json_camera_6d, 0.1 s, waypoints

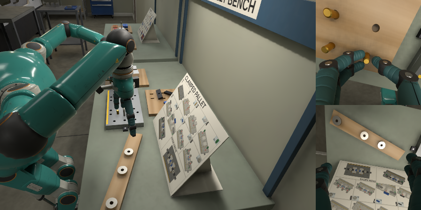R -102 38 655, -3 83 56, -40 -53 75, 126, tips 0 -75 146, 12 74 147, -12 74 147. L -305 -166 1324, -4 83 56, 41 53 -75, 12, tips 0 15 145, 12 -14 147, -12 -14 147. Base. Camera 663, 3 -83 -56
{"right": {"position": [-0.102, 0.038, 0.655], "rotation": [-0.917, 0.202, -0.344, -0.398, -0.527, 0.751], "gripper": 0.126, "thumb": [0.000, -0.075, 0.146], "index": [0.012, 0.074, 0.147], "middle": [-0.012, 0.074, 0.147]}, "left": {"position": [-0.305, -0.166, 1.324], "rotation": [0.913, -0.200, 0.357, 0.407, 0.527, -0.746], "gripper": 0.012, "thumb": [0.000, 0.015, 0.145], "index": [0.012, -0.014, 0.147], "middle": [-0.012, -0.014, 0.147]}, "base": [0.000, 0.000, 0.000]}

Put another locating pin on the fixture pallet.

{"right": {"position": [-0.101, 0.037, 0.656], "rotation": [-0.916, 0.200, -0.346, -0.399, -0.528, 0.750], "gripper": 0.126, "thumb": [0.000, -0.075, 0.146], "index": [0.012, 0.074, 0.147], "middle": [-0.012, 0.074, 0.147]}, "left": {"position": [-0.305, -0.163, 1.326], "rotation": [0.915, -0.199, 0.350, 0.401, 0.532, -0.746], "gripper": 0.000, "thumb": [0.000, 0.008, 0.145], "index": [0.012, -0.008, 0.147], "middle": [-0.012, -0.008, 0.147]}, "base": [0.000, 0.000, 0.000]}
